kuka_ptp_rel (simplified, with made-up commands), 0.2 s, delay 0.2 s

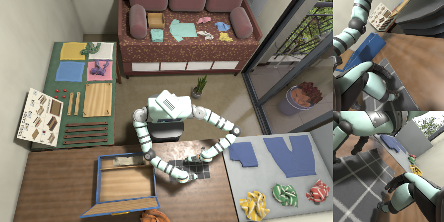R joints 80 6 -48 57 95 -75 -15, 546 160 37, 0 4 -100, 3 100 4, 33, tips 13 16 104, 18 62 106, 3 63 106. L joints 77 79 -81 122 119 -44 -33, 410 164 37, 0 -2 -100, 0 100 -2, 33, tips 13 -17 104, 18 -62 105, 3 -62 105. Torso joints 162. Base. Camera 706 -206 1580, -44 13 -89, 10 99 9

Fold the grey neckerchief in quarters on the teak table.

R: PTP_REL {A1 0.14, A2 -0.15, A3 0.15, A4 -0.50, A5 0.44, A6 -0.33, A7 -0.46}
R: GRIP(33.6)
L: GRIP(33.0)
